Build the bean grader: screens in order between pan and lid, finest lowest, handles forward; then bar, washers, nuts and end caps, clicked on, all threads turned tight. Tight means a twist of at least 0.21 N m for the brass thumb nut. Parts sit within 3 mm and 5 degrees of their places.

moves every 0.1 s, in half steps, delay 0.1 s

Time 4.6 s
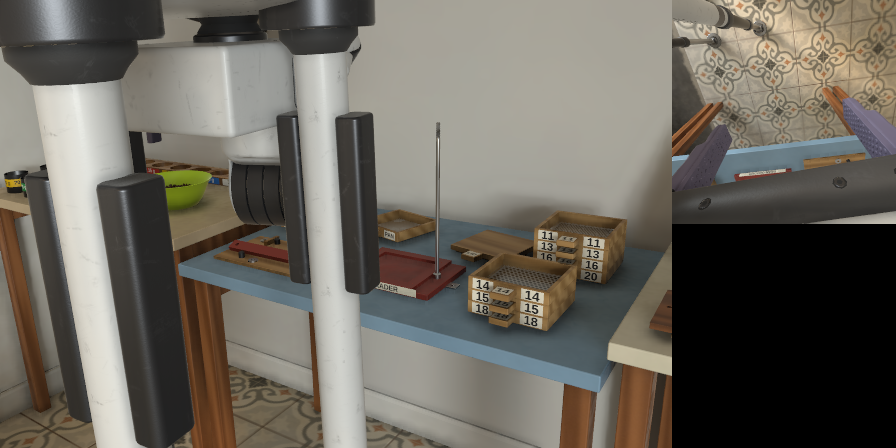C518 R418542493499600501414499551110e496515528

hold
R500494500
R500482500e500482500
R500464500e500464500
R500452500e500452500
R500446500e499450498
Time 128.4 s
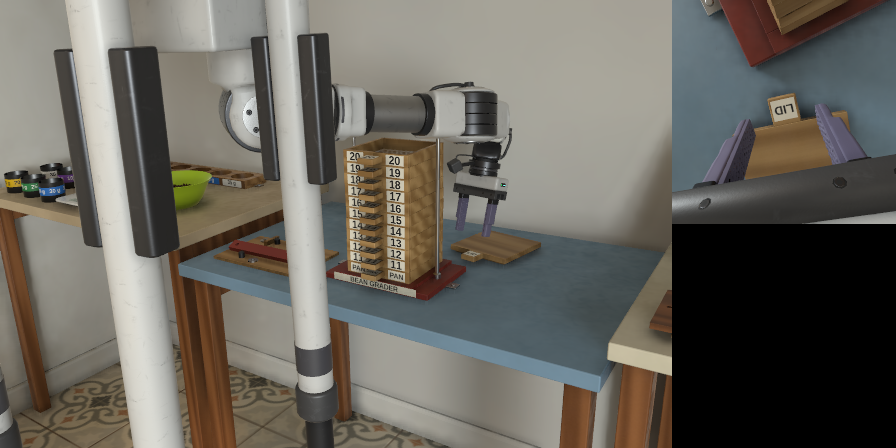C518 R571620595482597484433500574060e554544520

hold
hold
R500518500
R500538500500498500500
R500552500
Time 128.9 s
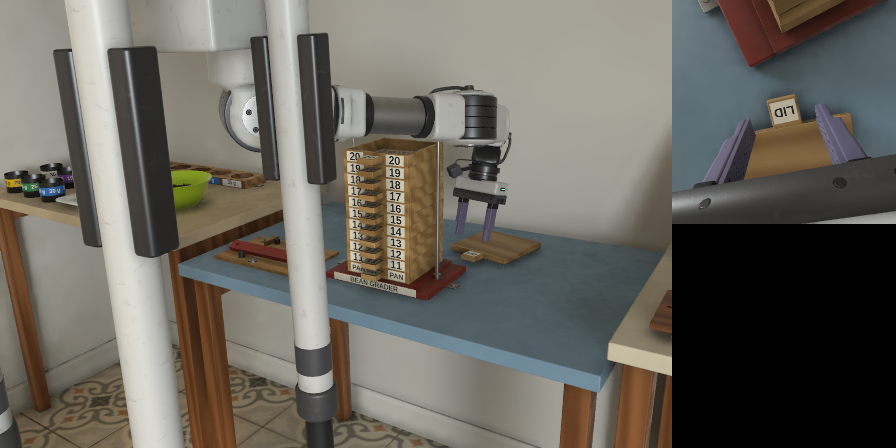C518 R571623595482597484433500575060e553546520

R503550501
R505540502
R506526504
R503512503
R501504502
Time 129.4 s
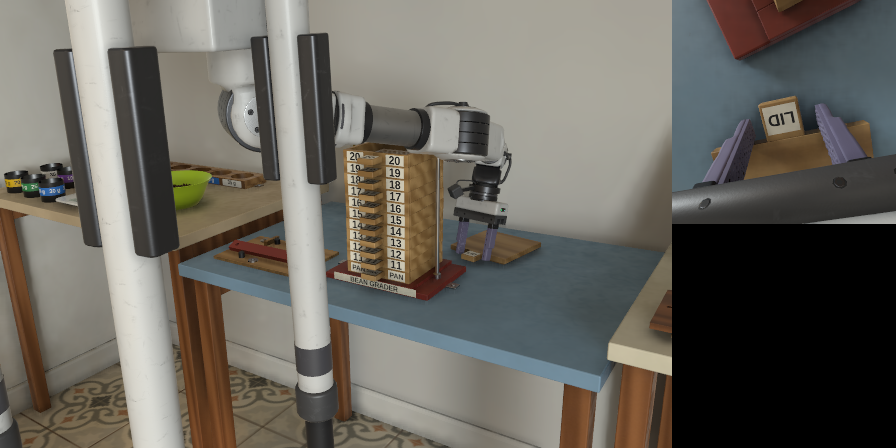C518 R572634595482597484433500574060e551553524

hold
R500502500500500500460
R500500500500500500460
R500500500500500500460
hold
R500500500500500500460
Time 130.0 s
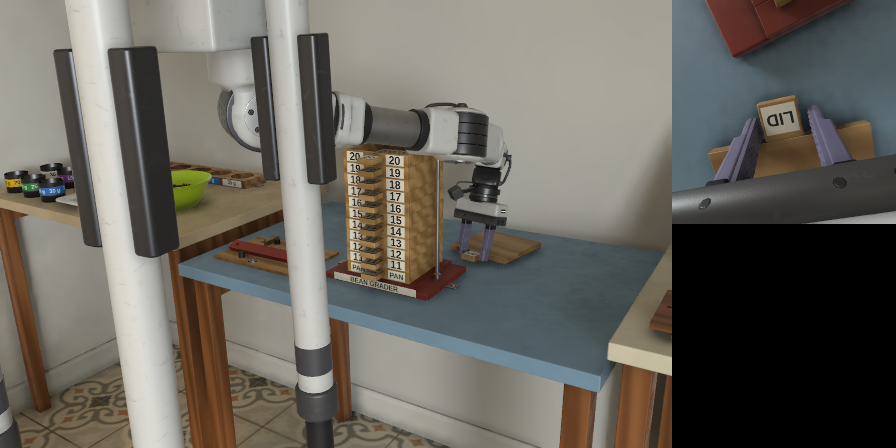C518 R572635596482597484433500574036e551553524

R500500500500500500464
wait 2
R500478500e506480498
R501450502
R502418506
R501400508
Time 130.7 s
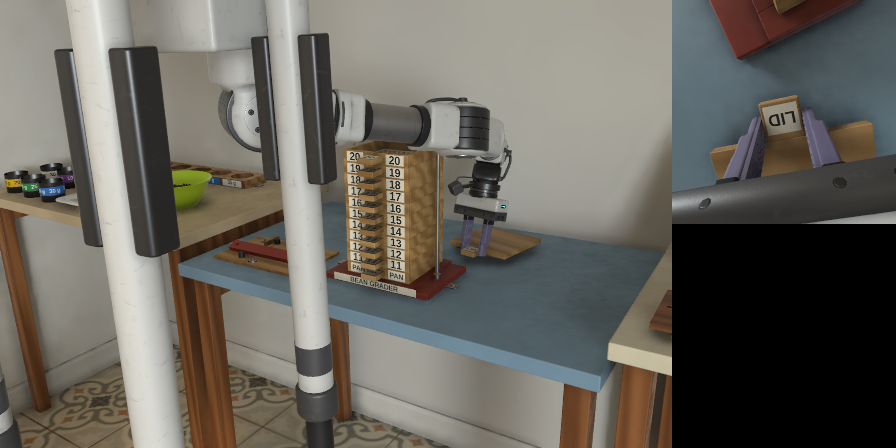C518 R572630596482597483433500574035e552549523

R500390511e509440497
R495388510
R488390502500498500500
R479392495
R470394487500496500500e508442469
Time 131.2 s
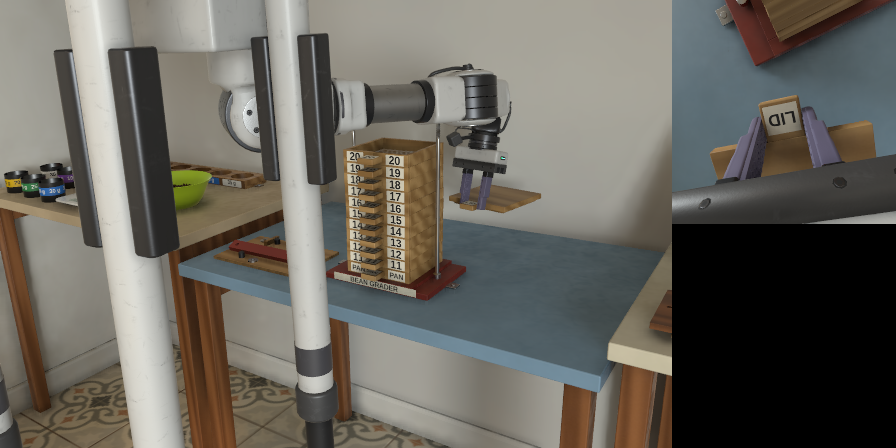C518 R570600597482597483432500573035e554533520

R464396481e508438468
R458400477500496500500e505440466
R455404474500496500500e503446461
R449406471502494499500e502448465
R446408468500494500500e500450464
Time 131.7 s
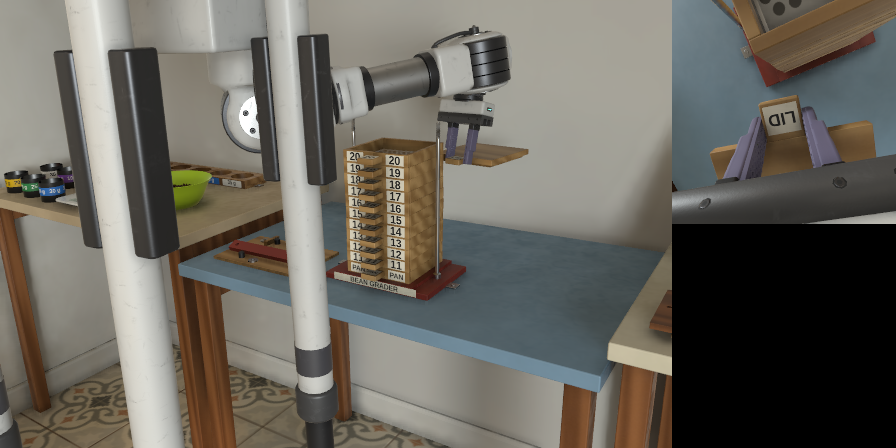C518 R560573591483597483429500571035e556518510

R440414464500492500500e498454465
R435418462500492500500e497456461
R428428458500492500500e496460459
R423438455501490502500e495462462
R417452451501488502500e495468462
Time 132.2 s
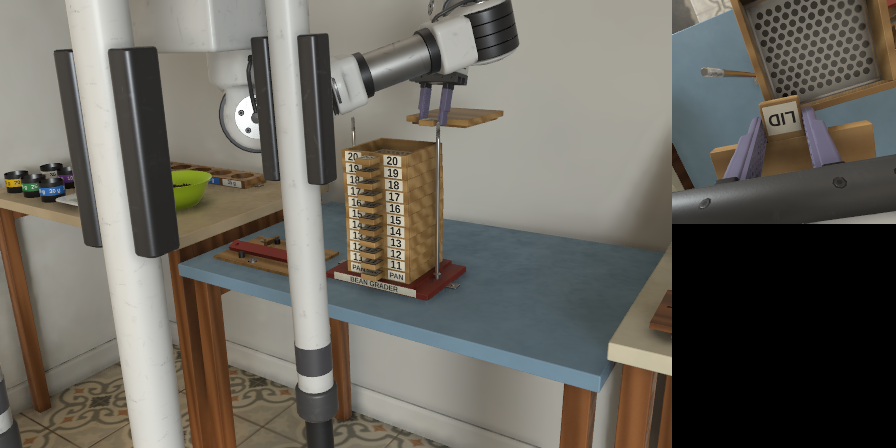C518 R542552581485597482424500565035e555506500

R413464446500490500500e495472462
R411484441500492500500e498484458
R413502440501492502500e500494460
R424530442e504506463
R438550452501498502500
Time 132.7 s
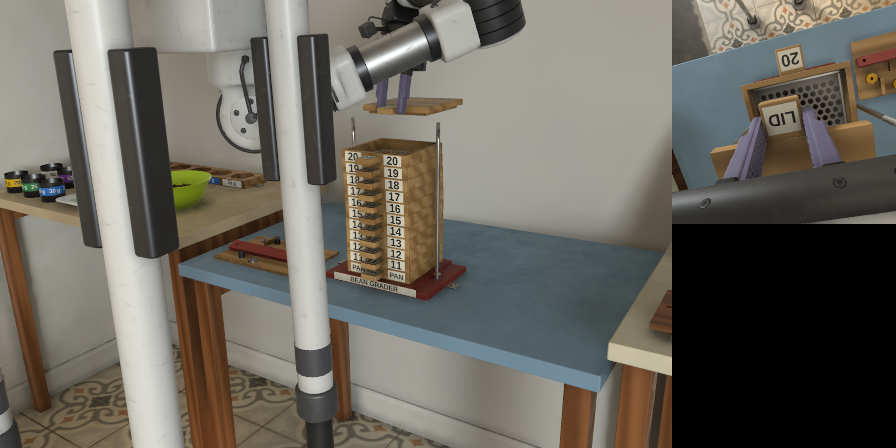C518 R520548566486597480419500558035e554503490

R462556471
R485548488
R497528499
hold
hold
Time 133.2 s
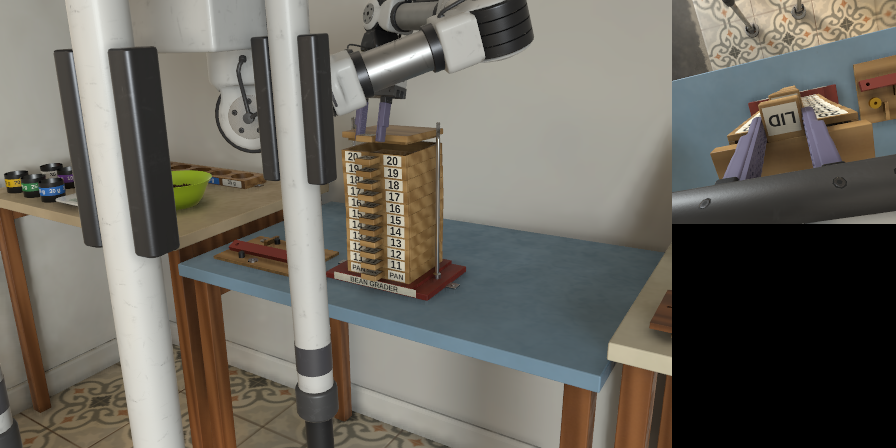C518 R513559561485597480419500558035e556507488

hold
R501506504506500494500
R500512506511500490500
R499516504509500490500
R501516502
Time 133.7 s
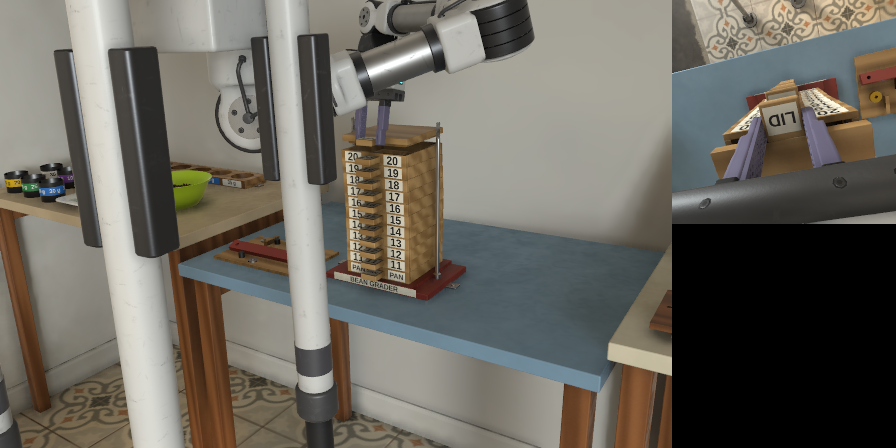C518 R513561561490598485419501558035e556507487

R501514502
R500510500500500500524
hold
hold
hold
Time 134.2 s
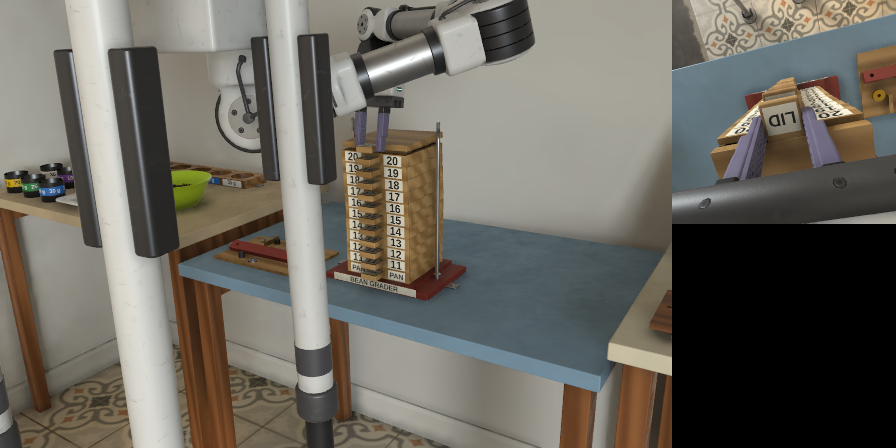C518 R513564562491598485419501558045e556508487

R500500500
hold
hold
hold
R499508498496500506500
R499514496491502512460e503512508
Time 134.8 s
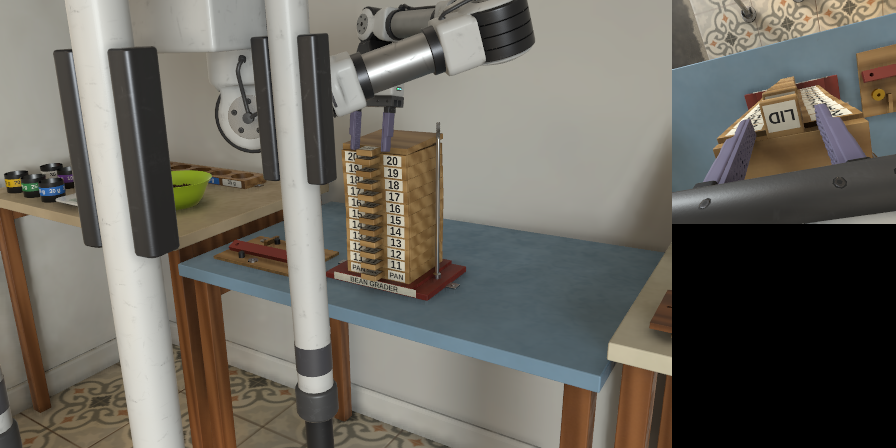C518 R513564561491598485419501558059e556508487

R499512498493502509460e502506506
R499510498495502504460
R499510498498500501500
hold
R500510500500500500460
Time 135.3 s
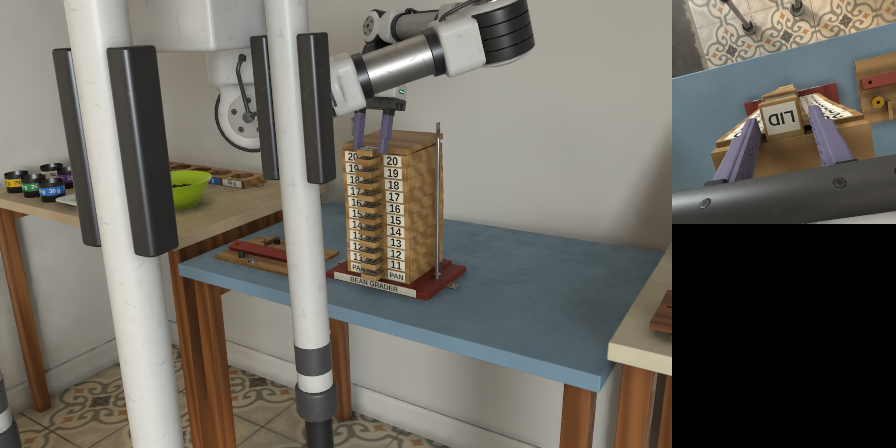C518 R513564561485597481419499559036e557509488

R498510501498500501464
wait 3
R498502501
R498494501
R498486501
R500480500
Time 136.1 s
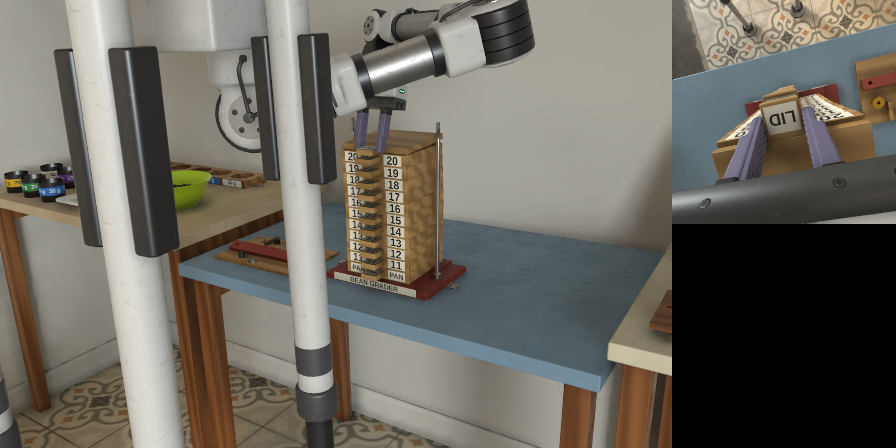C518 R513563561485597480419500559035e556509489

hold
R500494500
R501496502
hold
hold
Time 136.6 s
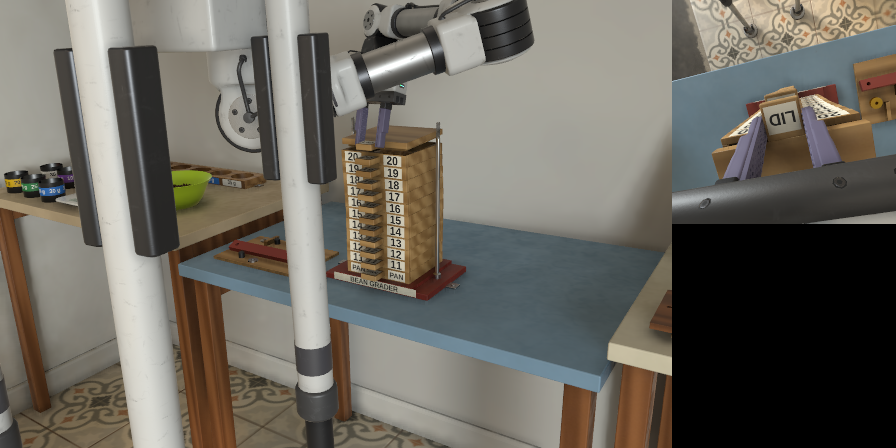C518 R513561561485597480419500559035e556508489

R505500507499498498500
R508502512497498499500
R508504510497498499500
R504506505498500501524
R501504502
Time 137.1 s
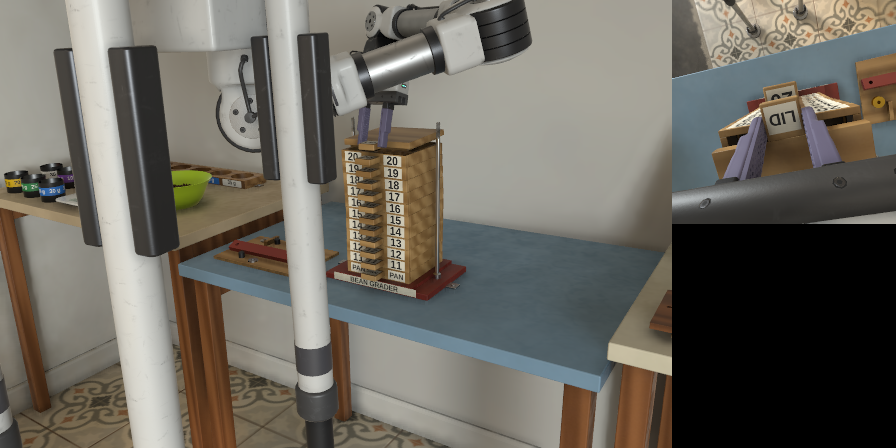C518 R515562563485596477419501558035e556508491

hold
hold
hold
hold
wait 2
R500506500502500499500
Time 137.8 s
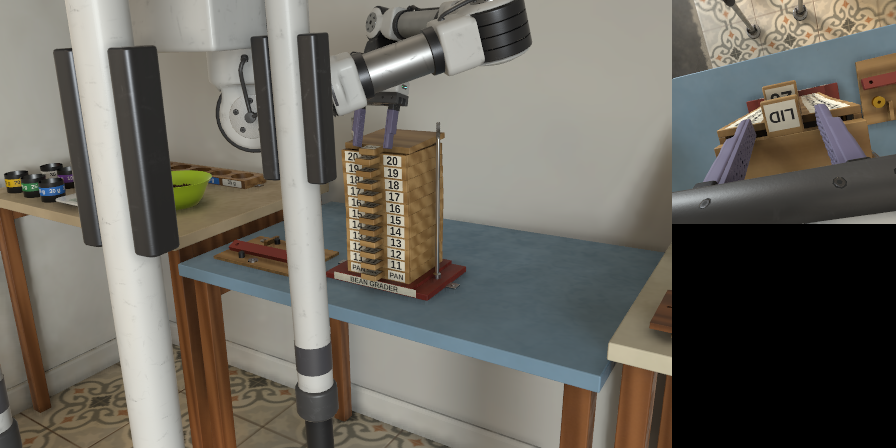C518 R515562563485596478419501558059e556509491

R499512498504500499500
R499516498504500499500
R500514500504500499500
hold
R502508499500500500460
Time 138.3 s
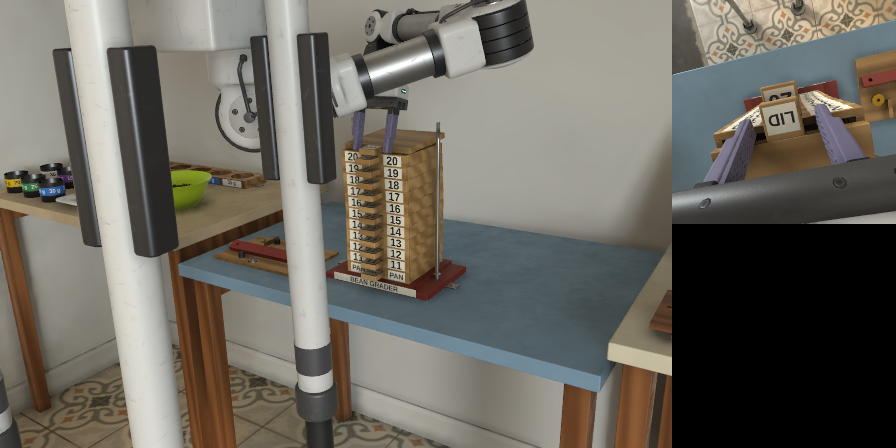C518 R514564563486597481419500558059e557510490

R502508499497500499460
R500508500499500498460
hold
hold
R503508497497500499460
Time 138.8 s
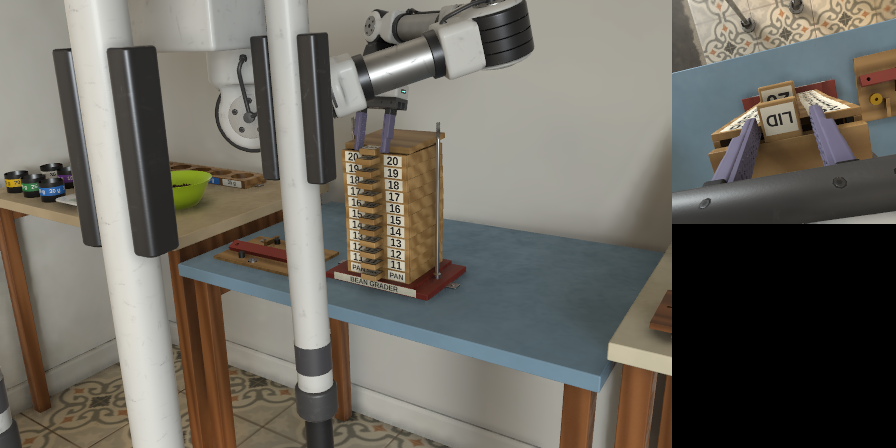C518 R514564563486597481419499558036e557510490

R502508499497500499464
hold
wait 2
R502500499
R502492499e496486499
R502484499
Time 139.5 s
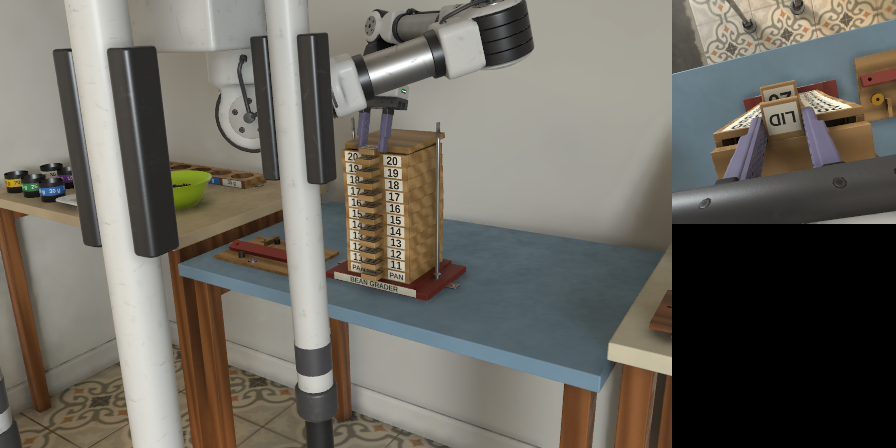C518 R515564563486597480419500558035e557509490

R500480500
R500486500
R500492500
hold
hold
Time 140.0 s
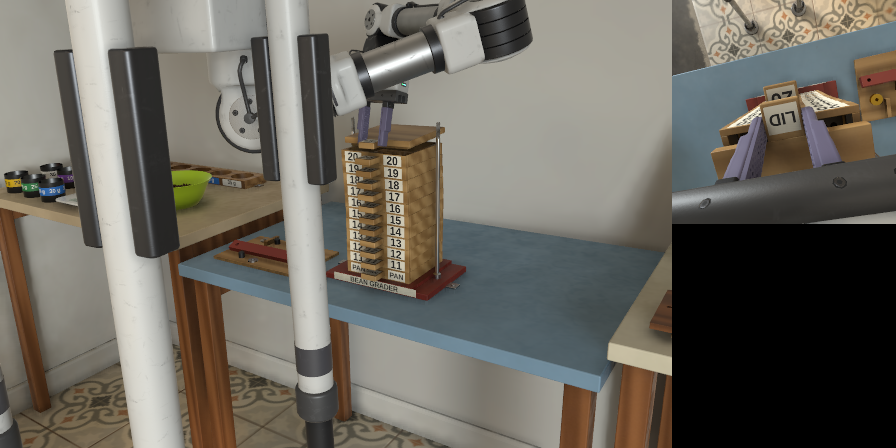C518 R514561563486597480419500558035e556507490

R496500495501502502500
R492502490
R490502489499502503500
R490500489499500503500
R493500492499500503500
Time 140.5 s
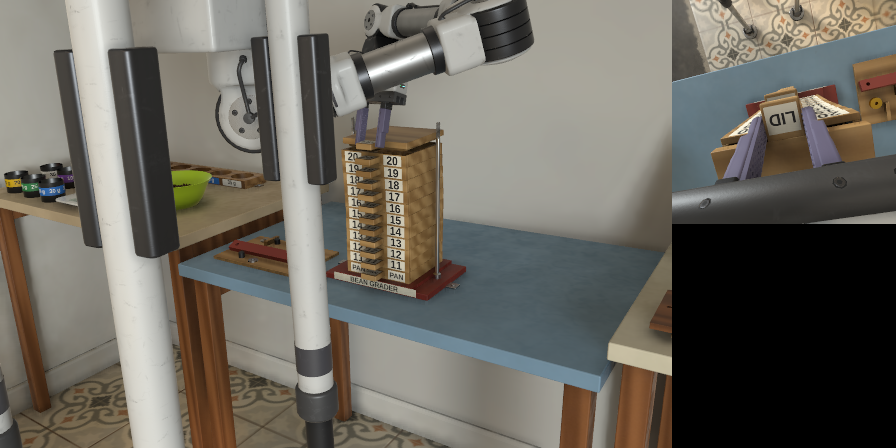C518 R513562561484596479420499559035e556508489

hold
hold
hold
R500504500
R500510500
R500512500
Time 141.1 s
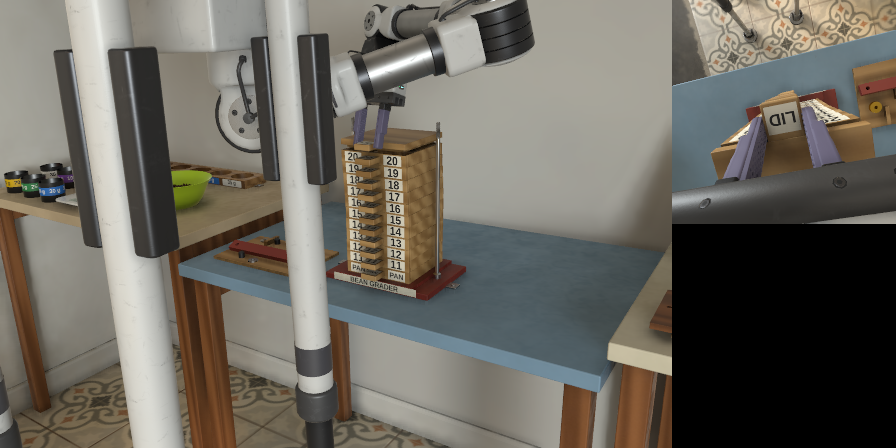C518 R512562560483596479419499559035e556509488

R503510501
R503506501502498499500
R504500501
R505498502
R505500502
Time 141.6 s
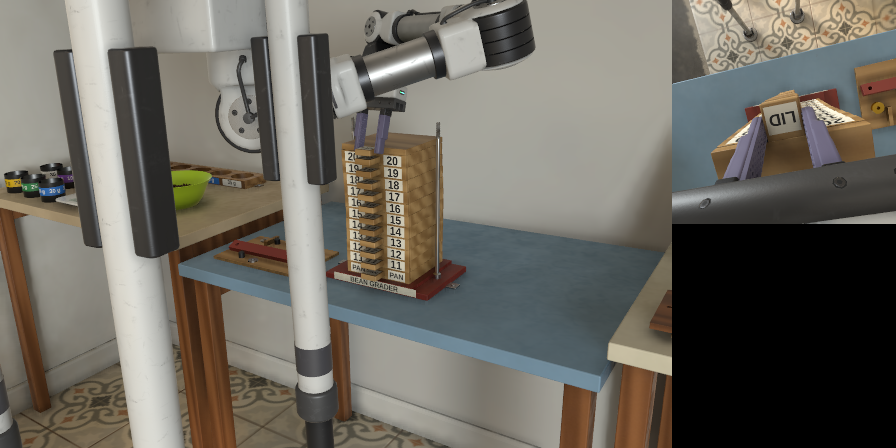C518 R513564560483596479419499559035e557510488

R505500502
R507500502500498500500
hold
hold
hold
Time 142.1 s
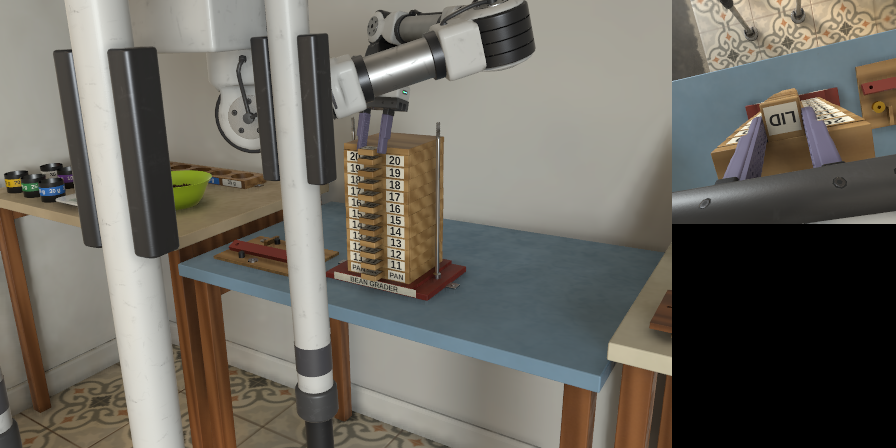C518 R514564561483596478418499558035e557510488

R500500500
R497502499500500500524
hold
hold
R500502500
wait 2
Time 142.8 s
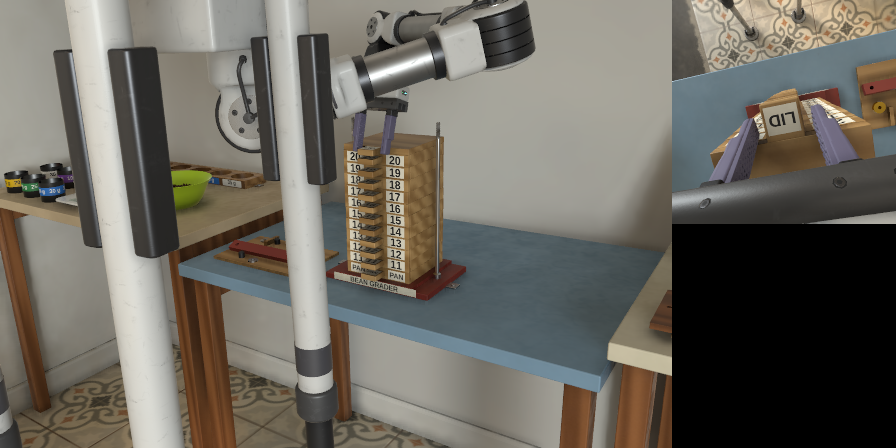C518 R514565560483596478418499558059e557511488

hold
hold
R497480497
R495458493
R498442484e491468480
R502440470500500500476
